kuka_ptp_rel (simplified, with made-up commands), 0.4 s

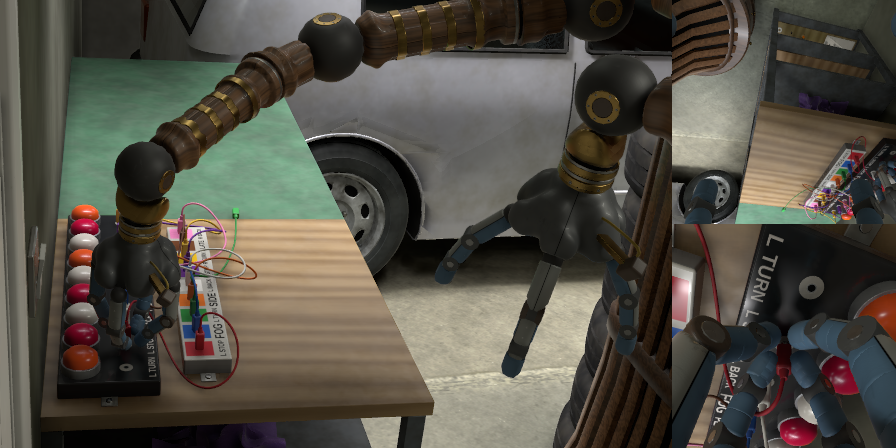R joints 7 79 -100 52 79 -78 74, 841 -29 60, 5 -14 -99, 90 -42 11, 16, tips 0 -17 179, 18 0 179, 0 19 179, -19 0 179. L joints 99 97 -84 143 -74 78 102, 395 368 322, 5 -20 -98, 53 83 -15, 195, tips 0 110 179, 110 0 179, 0 -110 179, -110 0 179. Torso joints 451. Base. Camera 891 1336 885, -23 -88 -42, -97 21 10

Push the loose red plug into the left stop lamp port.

R: PTP_REL {A1 1.57, A2 -0.76, A3 2.20, A4 -0.22, A5 2.00, A6 0.79, A7 -2.72}
R: GRIP(1.1)
R: SET_middle({middle_x -0.1, middle_y -1.2, middle_z -0.2})
R: SET_ring({ring_x 1.0, ring_y -0.2, ring_z 0.0})
L: PTP_REL {A1 0.09, A2 -0.05, A3 -0.04, A4 -0.06, A5 -0.01, A6 0.02, A7 -0.15}
